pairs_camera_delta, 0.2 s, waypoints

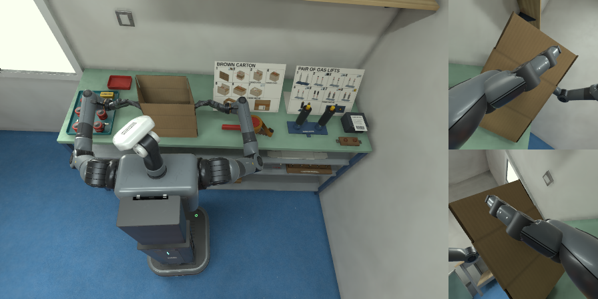R -123 -194 1337, -76 63 -14, -65 -76 5, 35, tips 113 51 56, 29 103 125, 6 102 125, -18 107 121. L -488 -184 1302, 68 73 -6, -73 67 -16, 36, tips 113 -51 56, 29 -103 124, 6 -104 125, -18 -104 121. Base. Camera 2044, 8 -50 -86

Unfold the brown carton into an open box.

R: position x=-5 y=+7 z=+6 rotation rx=-1.3 ry=+0.1 rz=-0.7 grip=+4 thumb thumb_x=+0 thumb_y=+0 thumb_z=+0 index index_x=+1 index_y=+5 index_z=-2 middle middle_x=+0 middle_y=+2 middle_z=+0 ring ring_x=+0 ring_y=+0 ring_z=+0 | L: position x=+3 y=+5 z=+5 rotation rx=-1.2 ry=+0.9 rz=+0.4 grip=+2 thumb thumb_x=+0 thumb_y=+0 thumb_z=+0 index index_x=+0 index_y=+1 index_z=+0 middle middle_x=+0 middle_y=-5 middle_z=-1 ring ring_x=-1 ring_y=-6 ring_z=-2
